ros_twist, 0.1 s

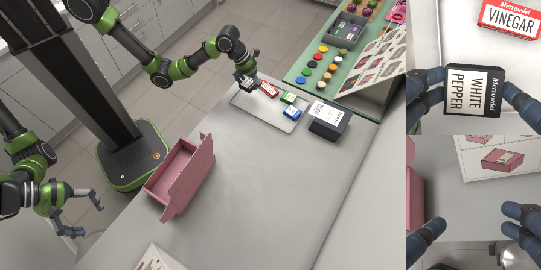R 664 -100 214, 49 22 -84, 38 -92 -2, 56, tips 0 -37 145, 12 36 146, -12 36 146. L 469 625 97, -4 22 -97, 97 22 1, 52, tips 0 36 145, 12 -34 146, -12 -34 146. Base. Camera 961 151 844, -46 21 -87, 55 83 -9

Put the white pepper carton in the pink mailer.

right_twist: {linear: {x: 0.000, y: 0.000, z: 0.000}, angular: {x: 0.00, y: 0.00, z: 0.00}}
right_gripper: {position: 0.055}
right_thumb: {thumb_x: 0.000, thumb_y: 0.000, thumb_z: 0.000}
right_index: {index_x: 0.000, index_y: 0.000, index_z: 0.000}
right_middle: {middle_x: 0.000, middle_y: 0.000, middle_z: 0.000}
left_twist: {linear: {x: 0.058, y: -0.260, z: 0.012}, angular: {x: 0.02, y: -0.06, z: -1.11}}
left_gripper: {position: 0.038}
left_thumb: {thumb_x: 0.000, thumb_y: 0.000, thumb_z: 0.000}
left_index: {index_x: 0.000, index_y: 0.000, index_z: 0.000}
left_middle: {middle_x: 0.000, middle_y: 0.000, middle_z: 0.000}
cmd_vel: {linear: {x: 0.000, y: 0.000}, angular: {z: 0.00}}
